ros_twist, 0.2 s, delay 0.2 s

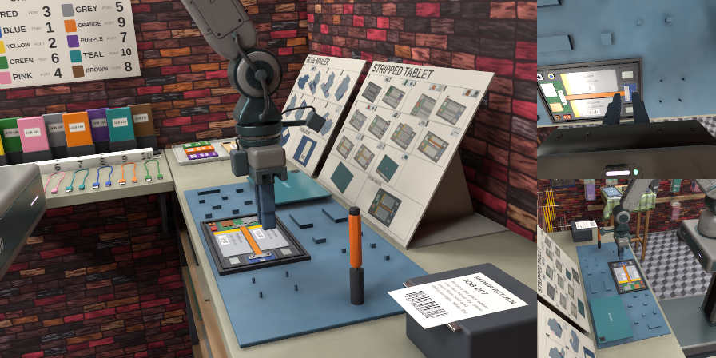R 531 18 72, 0 0 -100, 7 -100 0, 18. Base. Camera 406 -747 359, 17 95 -28, 98 -19 -8

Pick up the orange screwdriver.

twist: {linear: {x: 0.047, y: -0.099, z: 0.176}, angular: {x: 0.00, y: 0.00, z: 0.00}}
gripper: {position: 0.036}
cmd_vel: {linear: {x: 0.000, y: 0.000}, angular: {z: 0.00}}
